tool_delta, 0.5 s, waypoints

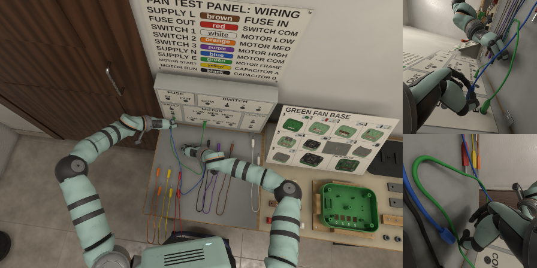R -46 1132 371, 1 77 64, -100 0 1, 10, tips 14 23 90, 15 56 92, 5 36 63. L -130 1052 449, 36 82 45, -93 34 13, 1, tips 16 -30 90, 17 -49 91, 5 -38 52. Base. Camera 1146, 0 93 36, 100 0 0

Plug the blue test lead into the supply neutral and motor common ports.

R510462498500500501501t500500500i500500500m500500500 L498501501500500500499t502491495i500509496m500500500 B500501500
